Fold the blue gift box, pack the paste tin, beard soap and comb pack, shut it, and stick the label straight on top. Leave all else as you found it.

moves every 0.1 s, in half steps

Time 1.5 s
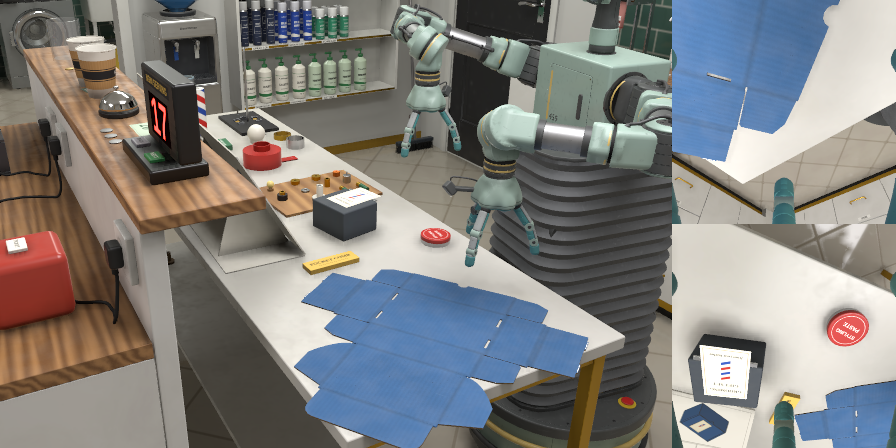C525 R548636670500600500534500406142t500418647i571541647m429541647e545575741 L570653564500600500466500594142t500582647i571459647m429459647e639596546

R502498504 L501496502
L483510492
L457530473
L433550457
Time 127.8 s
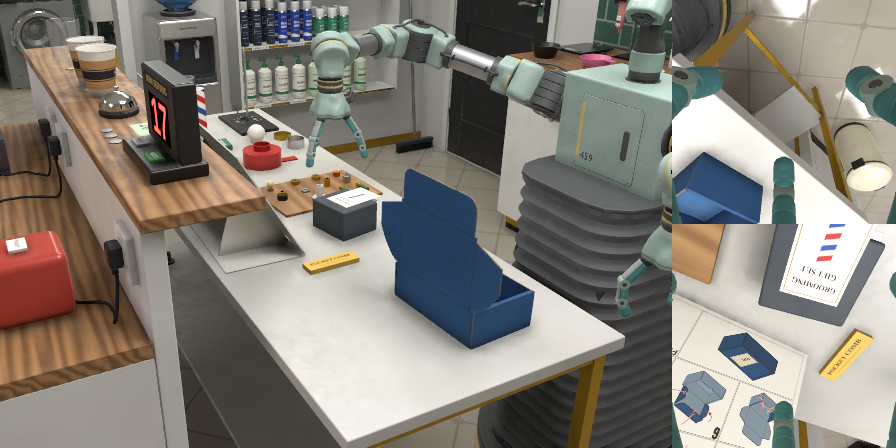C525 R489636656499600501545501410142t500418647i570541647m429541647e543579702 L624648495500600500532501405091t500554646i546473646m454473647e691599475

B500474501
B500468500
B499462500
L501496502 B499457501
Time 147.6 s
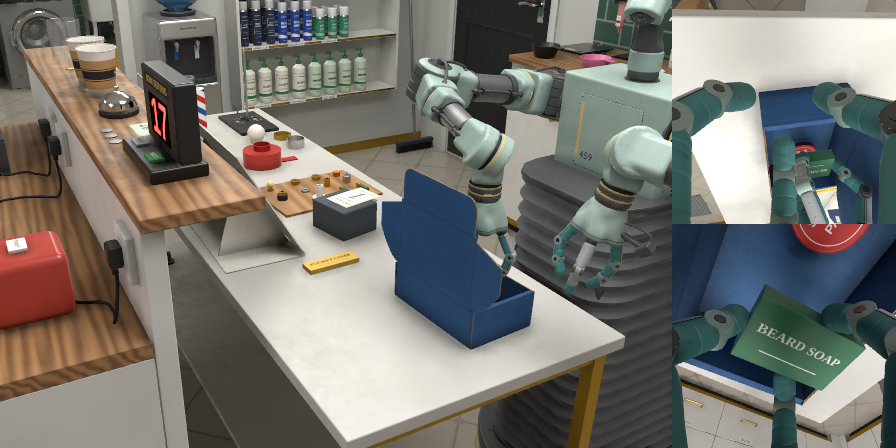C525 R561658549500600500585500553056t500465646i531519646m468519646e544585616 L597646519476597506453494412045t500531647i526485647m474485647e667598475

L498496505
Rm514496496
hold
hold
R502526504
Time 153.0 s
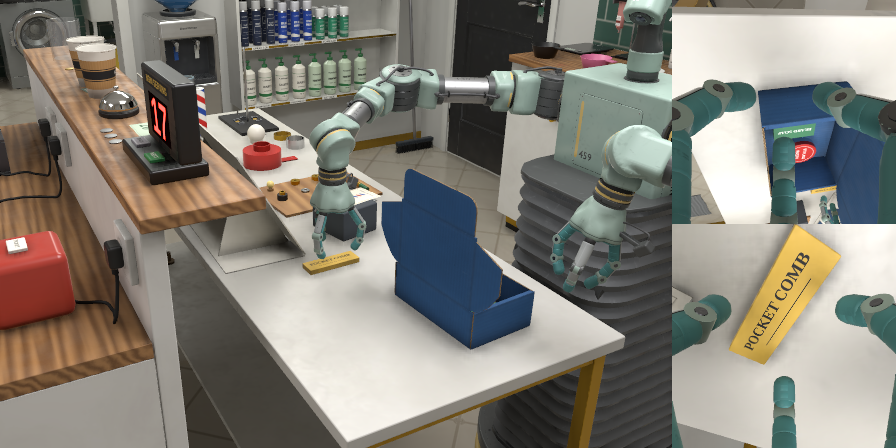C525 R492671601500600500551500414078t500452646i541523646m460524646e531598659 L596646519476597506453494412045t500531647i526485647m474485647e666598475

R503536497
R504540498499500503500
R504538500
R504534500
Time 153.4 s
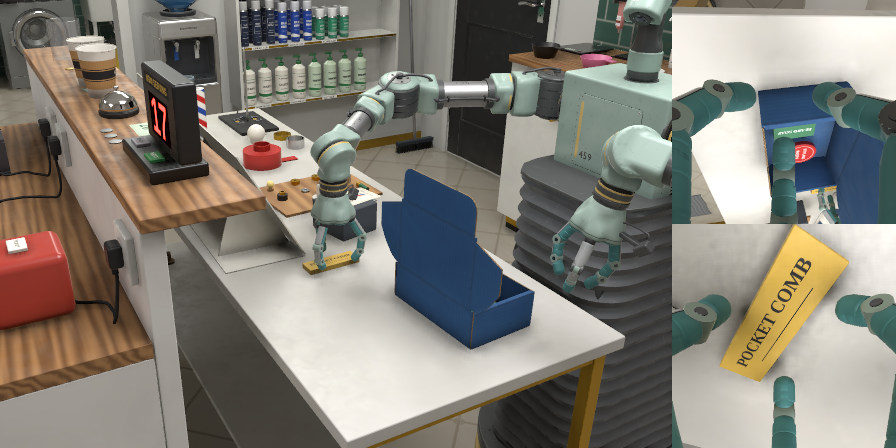C525 R492678600499600500551500414078t500452646i541523646m460524646e531602658 L596646519476597506453494412045t500531647i526485647m474485647e666598475

R503526501t500508500i493496500m507496500
Rt500512500i490494500m510494500
Rt500512500i490494500m510494500
Rt500511500i490494500m510494500
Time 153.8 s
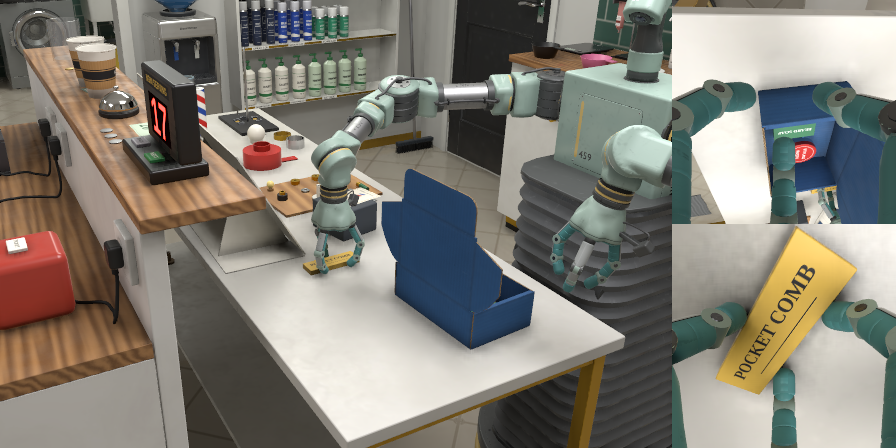C525 R492681600499600500551500414056t500464646i531518646m469518646e531604658 L596646519476597506453494412045t500531647i526485647m474485647e666598475

Rt500502500i497498500m503498500
Rt500504499i494496498m506496498
Rt500508497i491493496m509493496
Rt500509497
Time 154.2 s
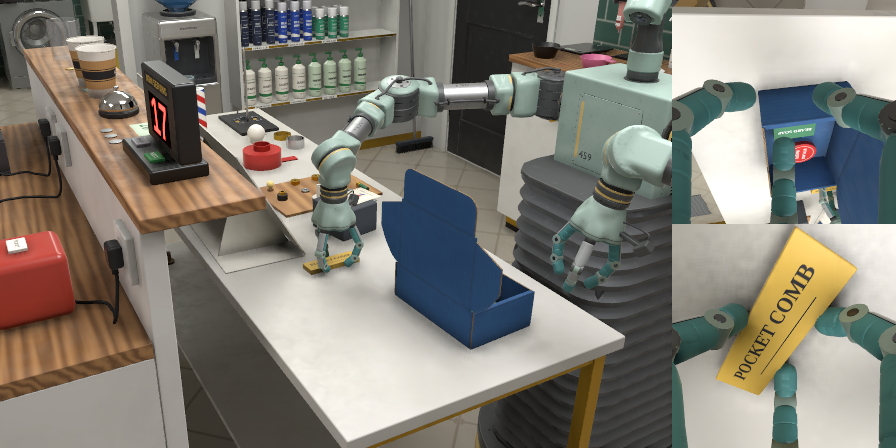C525 R492681600499600500551500414048t500465646i526516645m475516645e531604658 L596646519476597506453494412045t500531647i526485647m474485647e666598475

Rt500512497i492493498m508493498
Ri492494498m508493498
Ri494494498m506494498
Rt500511497i496493498m503493498
Ri496494498m504494498
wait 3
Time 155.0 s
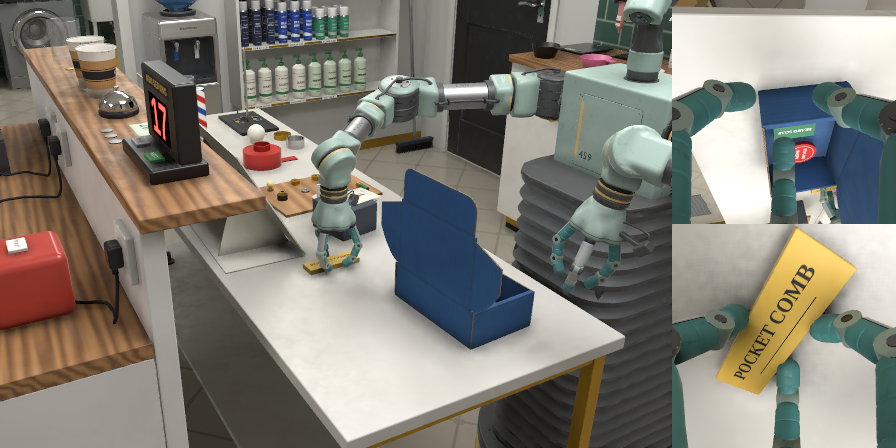C525 R492681600499600500551500414043t500465646i521516645m479516645e531604658 L596646519476597506453494412045t500531647i526485647m474485647e666598475

R501486502
R501462502
R501438502
R503424503
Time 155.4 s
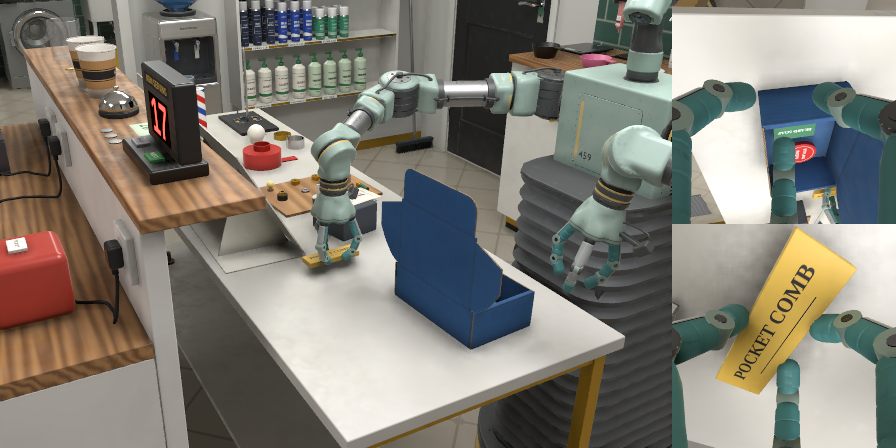C525 R492675600499600500551500414043t500465646i521516645m479516645e531601658 L596646519476597506453494412045t500531647i526485647m474485647e666598475

R509412505500486500500
R515392509500462500500
R538390516500440500500
R576408528502426499500
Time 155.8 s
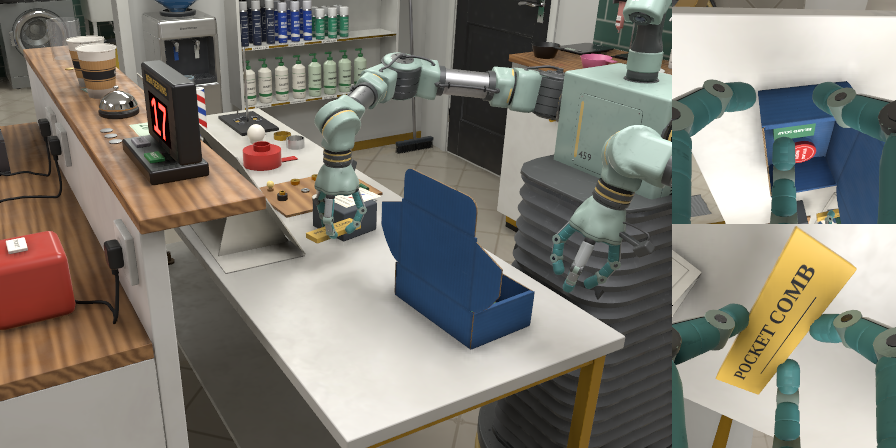C525 R494661601499600499564500423043t500465646i521516645m479516645e531591661 L596646519476597506453494412045t500531647i526485647m474485647e666598475

R614440526502422499500
R641468517502424499500
R655486499501426497500e508474534
R663494487501428497500
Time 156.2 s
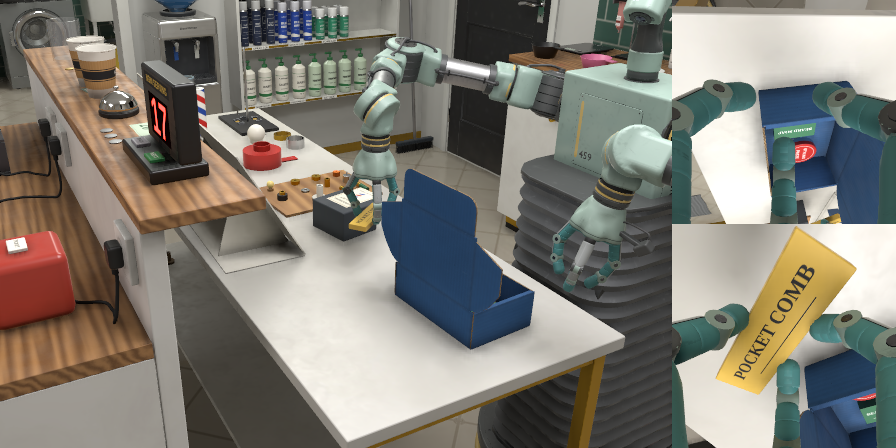C525 R517654603499600500592501461043t500465646i521516645m479516645e533584671 L596646519476597506453494412045t500531647i526485647m474485647e667598475

R657498466499430498500
R644498439499430498500
R621496407500432500500
R600494379500432500500
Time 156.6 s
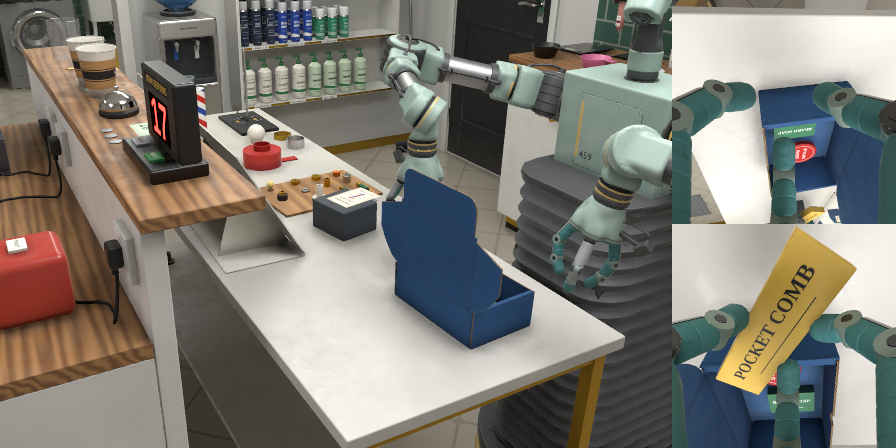C525 R539653593499600500600501499043t500465646i521516645m479516645e533582665 L596646519476597506453494412045t500531647i526485647m474485647e666598475

R586494364502432499500
R577494357501432497500
R572496357499434498500
R569502360497436499500
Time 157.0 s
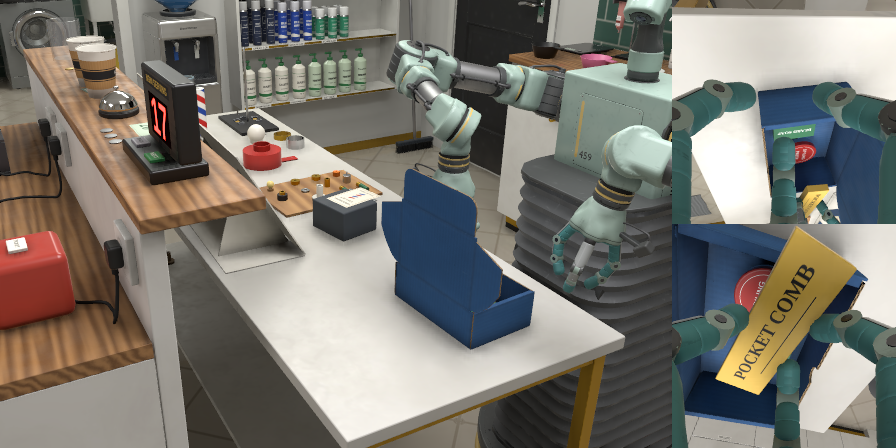C525 R552653570500600501593500536043t500465646i521516645m479516645e536580640 L596646519476597506453494412045t500531647i526485647m474485647e666598475

R557506387498448501500
R537504431498466501500
hold
hold
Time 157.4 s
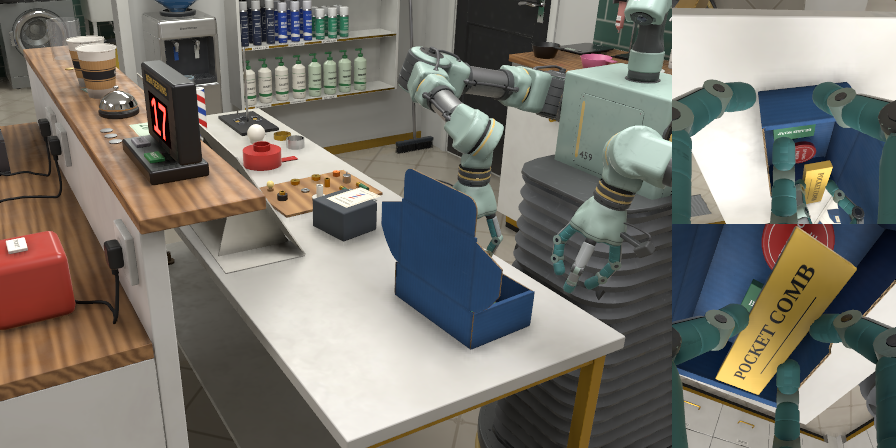C525 R558654558500600500585500553043t500465646i521516645m479516645e541581625 L596646519476597506453494412045t500531647i526485647m474485647e666598475

hold
R501498502
R501502502 L499500503502496499500t500503500i503498500m496498500
R503526501 L486508508508478494500t500511500i510494500m490494500
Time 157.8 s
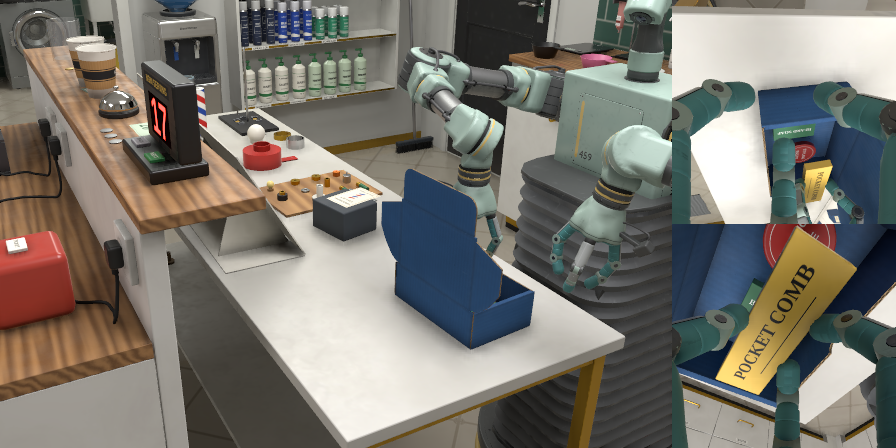C525 R558654558500600500584501554043t500465646i521516645m479516645e541581625 L596646519476597506454494411049t500533647i528484647m472484647e666598475

R501552502 L472516517515456489500
R502574504 L460524524522440486500m493496500
R499580503 L455528526524430485500
R501574502 L455530526526428484500
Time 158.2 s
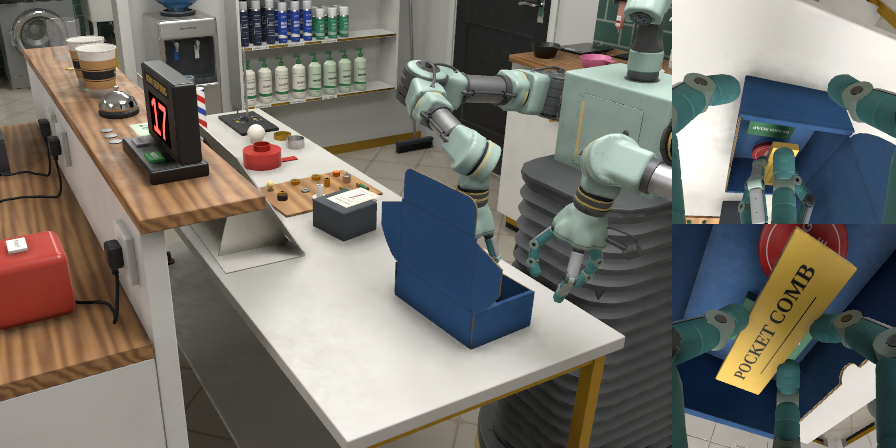C525 R557666558500600500584500554043t500465646i521516645m479516645e540588624 L590650522481598511485508401067t500542647i536479647m464479647e659601475

R501562502 L455528526525428482500
R502546504 L455528526525428482500
R502534504t500508498i497495498m503495498 L455528526525428482500
R502520504t500503500i499498500m501498500 L455530526526428484500
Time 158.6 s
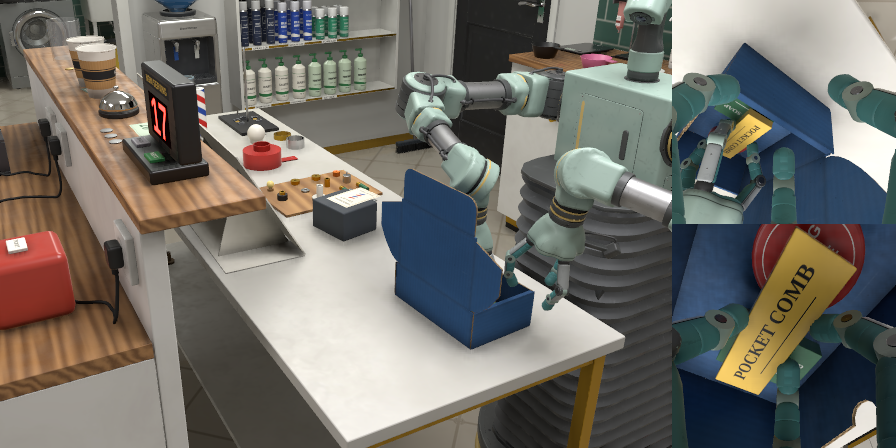C525 R558674557500600500584500554043t500465646i521516645m479516644e539594623 L583655526485597518526521406068t500542647i536479647m464479647e650607477

Rt500499500i501500500m499500500 L458528525524432485500
R501502502t500498500i502501500m498501500 L471520519517450490500
Rt500497499i503502500m497502500
Rt500497499i504502500m496502500 L494500507
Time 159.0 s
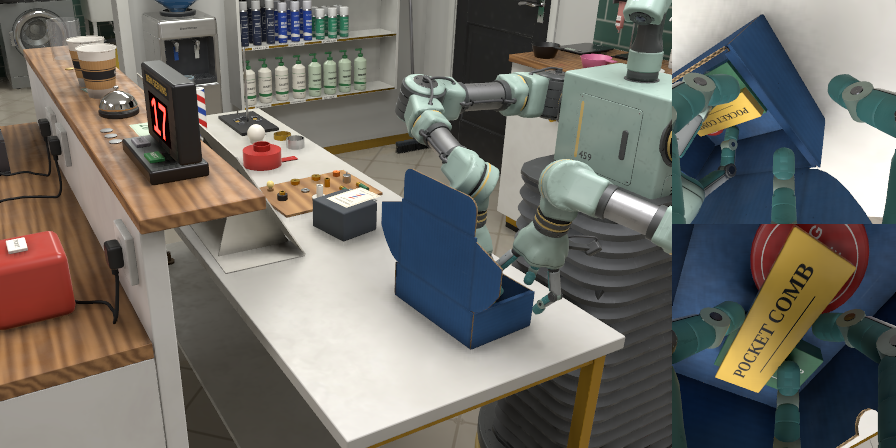C525 R558675557500600500584500554049t500461646i524518645m477518645e539595623 L578658529485596523551527418068t500542647i536479647m464479647e646613479

R502492504t500494500i510504501m490504501
R502460504t500497500i510503501m490503501
R501422506t500504501i500496502m500496502
R496392517496504495500t500512500i498496501m502496501
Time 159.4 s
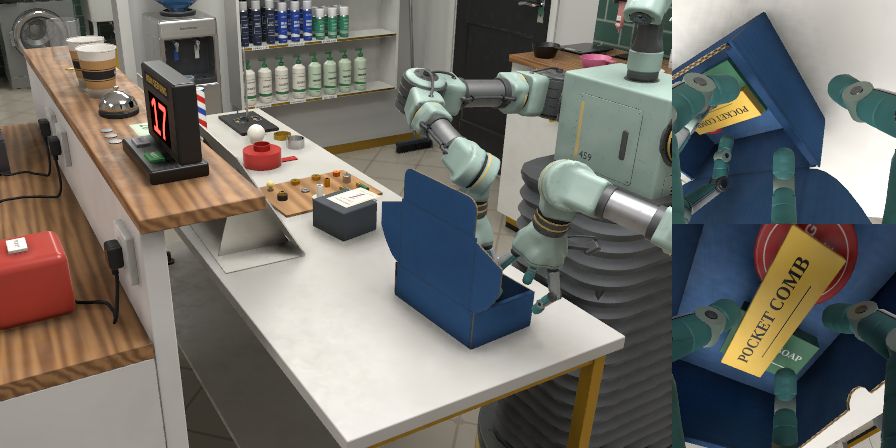C525 R558668558500600500584501554057t500461647i530518647m470518646e539592623 L578658529485596523551528419068t500542647i536479647m464479647e645613479

R492378536488508488500
R480376570478516475500t500505500i497498500m503498500
R467376600466522463500t500501499i496498499m504498499
R445382618458528455500t500504499i491495498m508495498
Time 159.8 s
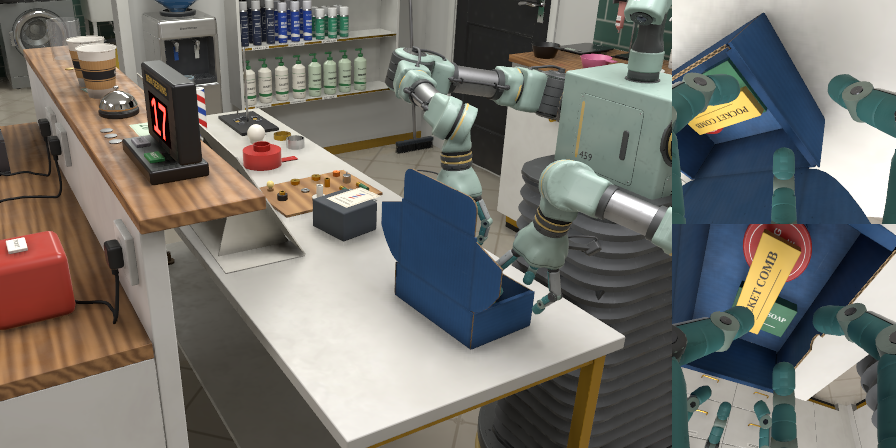C525 R554649568513598486589495546045t500469646i526515646m474515646e535584641 L578658529485596523551528419068t500542647i536479647m464479647e645613479

R425390623454530450500t500502500i498499500m502499500
R411396620454532450500t500505500i496497499m504497499
R402402609454530450500t500498501i504502501m497502501
R391416559452530451500m497502501
